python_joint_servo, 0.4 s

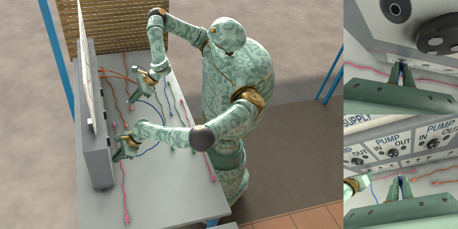R joints 131 11 -109 107 -130 87 -106, 527 1 237, 64 0 -77, 0 -100 0, 12. L joints 112 34 -124 96 -140 56 -113, 643 196 84, 63 -1 -78, -1 -100 0, 12. Torso joints 295. Base. Camera 638 1000 1157, -20 -67 -71, -97 26 3
right.servo_j([2.278, 0.186, -1.908, 1.860, -2.263, 1.512, -1.849])
right.gripper.move(0.012)
left.servo_j([1.963, 0.599, -2.162, 1.679, -2.443, 0.978, -1.970])
left.gripper.move(0.012)
torso.move(0.295)
base.move(0.000, 0.000, 0.000)

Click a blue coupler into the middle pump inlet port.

right.servo_j([2.271, 0.184, -1.910, 1.847, -2.260, 1.507, -1.857])
right.gripper.move(0.000)
left.servo_j([1.936, 0.559, -2.149, 1.559, -2.372, 0.934, -2.036])
left.gripper.move(0.000)
base.move(0.000, 0.000, 0.001)
